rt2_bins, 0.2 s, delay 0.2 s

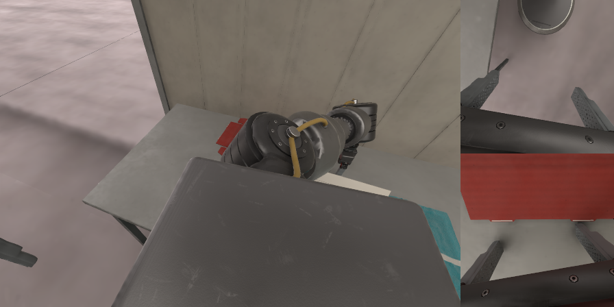R -246 -749 812, 0 0 -100, 6 -100 0, 110. L 317 -15 1275, 0 0 -100, 0 100 0, 110. Base. Head -75 48. Camera 72 -77 1521, 17 -65 -74, -97 -26 0

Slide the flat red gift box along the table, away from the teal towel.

0 145 127 128 128 128 128 0 128 128 128 128 128 128 0 128 128 128 128 128
